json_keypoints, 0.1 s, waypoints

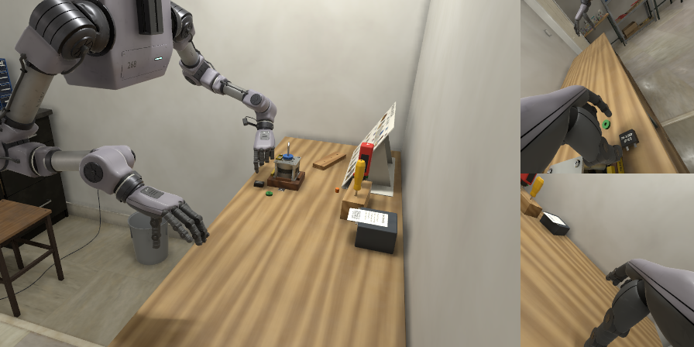R 322 -291 177, 35 -8 -93, 93 13 34, 96, tips 15 -12 123, 26 105 124, 5 106 125, -16 106 122, -40 102 103. L 295 367 83, 5 0 -100, -22 98 -1, 33, tips 15 -13 124, 23 -79 126, 5 -44 74, -11 -40 66, -27 -38 60. Base. Camera 698 -911 658, -27 87 -41, 95 31 3
{"right": {"points": [280.8, -282.3, 289.3, 268.4, -299.0, 157.7, 376.6, -283.8, 196.7], "thumb": [15.0, -12.1, 123.1], "index": [25.9, 105.4, 124.4], "middle": [5.0, 106.3, 125.3], "ring": [-16.1, 106.2, 121.7], "little": [-39.7, 102.0, 103.2]}, "left": {"points": [288.3, 367.3, 203.3, 288.8, 393.2, 83.1, 300.4, 341.4, 83.7], "thumb": [15.0, -13.3, 124.0], "index": [23.4, -79.2, 125.7], "middle": [5.0, -43.6, 74.3], "ring": [-11.3, -40.0, 66.4], "little": [-27.1, -37.8, 59.9]}, "base": [0.0, 0.0, 0.000]}

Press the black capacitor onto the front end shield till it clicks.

{"right": {"points": [280.4, -283.1, 289.0, 268.5, -298.8, 157.2, 376.6, -284.1, 196.7]}, "left": {"points": [288.3, 367.4, 192.7, 288.6, 393.7, 72.5, 300.4, 341.2, 73.1], "thumb": [15.3, -12.7, 124.7], "index": [23.4, -79.9, 125.9], "middle": [5.0, -43.9, 74.6], "ring": [-11.3, -40.0, 66.9], "little": [-27.1, -37.8, 60.0]}, "base": [0.2, 0.5, 0.000]}
